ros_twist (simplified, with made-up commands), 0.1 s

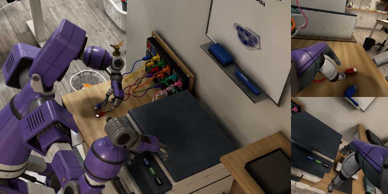R 341 -481 459, 0 0 -100, 100 0 0, 96, tips 15 -12 123, 21 106 124, 4 106 125, -13 107 122. L 420 168 40, -62 -18 -76, -28 96 0, 14, tips 14 -26 124, 15 -68 125, 6 -43 74, -10 -40 66. Base. Camera -61 -1308 1675, 30 64 -71, 92 -38 4

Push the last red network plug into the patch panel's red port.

right_twist: {linear: {x: 0.000, y: 0.000, z: 0.000}, angular: {x: 0.00, y: 0.00, z: 0.00}}
right_gripper: {position: 0.096}
right_thumb: {thumb_x: 0.000, thumb_y: 0.000, thumb_z: 0.000}
right_index: {index_x: 0.000, index_y: 0.000, index_z: 0.000}
right_middle: {middle_x: 0.000, middle_y: 0.000, middle_z: 0.000}
right_ring: {ring_x: 0.000, ring_y: 0.000, ring_z: 0.000}
left_twist: {linear: {x: -0.090, y: -0.024, z: -0.044}, angular: {x: 0.00, y: 0.00, z: 0.00}}
left_gripper: {position: 0.014}
left_thumb: {thumb_x: 0.000, thumb_y: 0.000, thumb_z: 0.000}
left_index: {index_x: 0.000, index_y: 0.000, index_z: 0.000}
left_middle: {middle_x: 0.000, middle_y: 0.000, middle_z: 0.000}
left_ring: {ring_x: 0.000, ring_y: 0.000, ring_z: 0.000}
cmd_vel: {linear: {x: 0.000, y: 0.000}, angular: {z: 0.00}}
